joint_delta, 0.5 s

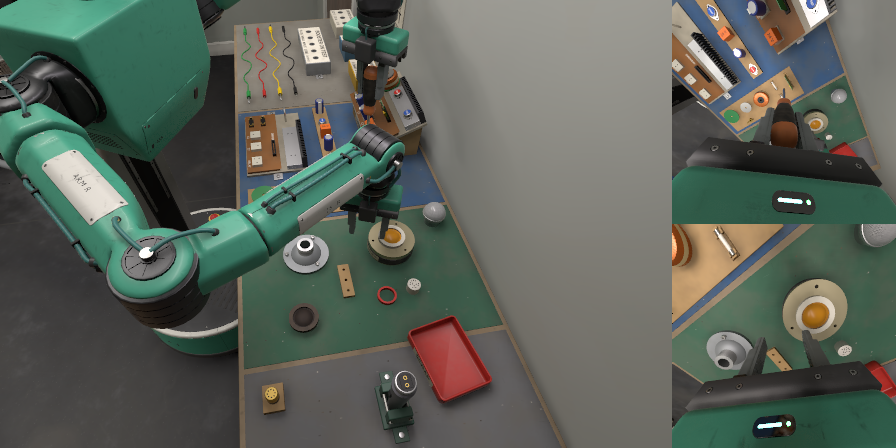R joints 86 29 -89 91 85 -89 -33, 624 -106 877, 0 -1 -100, 100 10 0, 52. L joints 121 27 -106 97 116 -86 141, 563 86 1074, 0 1 -100, 97 -24 0, 29. Torso joints 562. Base. Camera 709 -579 1497, -19 59 -78, 95 32 0

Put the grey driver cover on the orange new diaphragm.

R499621489712500502592499 L500500500498501499499471 T499 B500500500
